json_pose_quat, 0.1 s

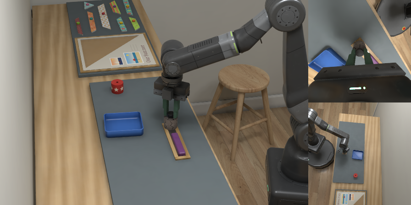R 522 -21 78, -1 0 -100, -96 29 1, 24. Camera 406 1425 1047, 10 -84 -54, -99 -13 1
{"arm": {"position": [0.522, -0.021, 0.078], "rotation": [0.002, 0.595, -0.804, -0.002], "gripper": 0.024}}

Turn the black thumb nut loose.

{"arm": {"position": [0.523, -0.021, 0.078], "rotation": [0.002, 0.775, -0.632, 0.002], "gripper": 0.000}}
